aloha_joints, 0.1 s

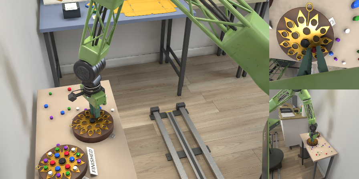R joints 4 49 112 0 19 -62, 802 -49 35, 0 0 -100, 86 -52 0, 15. Torso joints 696. Camera 370 680 839, 27 -73 -63, -94 -34 0
[0.066, 0.851, 1.958, -0.002, 0.333, -1.090, 0.14, 0.696]

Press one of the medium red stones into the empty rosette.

[0.066, 0.851, 1.959, -0.002, 0.332, -1.090, 0.29, 0.695]
